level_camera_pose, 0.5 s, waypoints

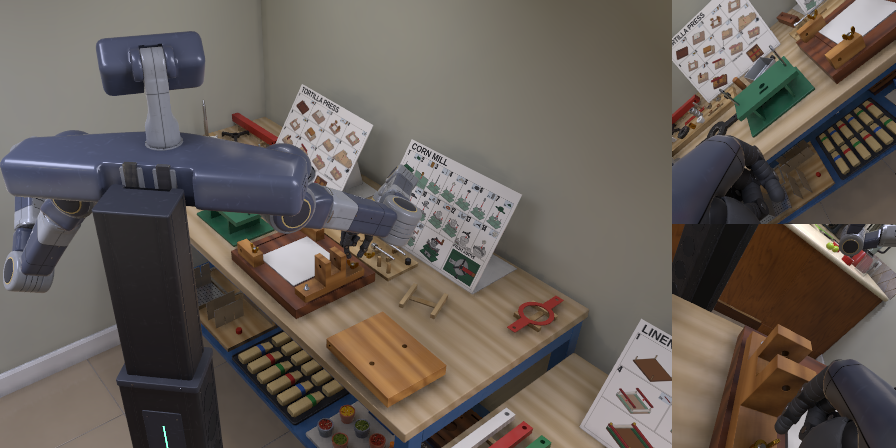R 63 1073 1505, -12 99 -8, -92 -14 -36, 7, tips 15 31 125, 15 62 125, 6 43 75, -10 40 66, -22 39 60. L -633 965 1528, 0 100 0, -79 0 -62, 9, tips 18 -30 107, 18 -64 108, 7 -44 74, -10 -40 66, -21 -39 60. Base. Camera 1172, 1 54 84, 100 -1 0
R516768626488599492408486464007t500500500i500500500m500500500r500500500l500500500 L342741632500600500421500438009t500500500i500500500m500500500r500500500l500500500 B500500500

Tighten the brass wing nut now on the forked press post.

R515773626489599491406487470007i500501500r500500501l501499500 Lt500500501l500499499
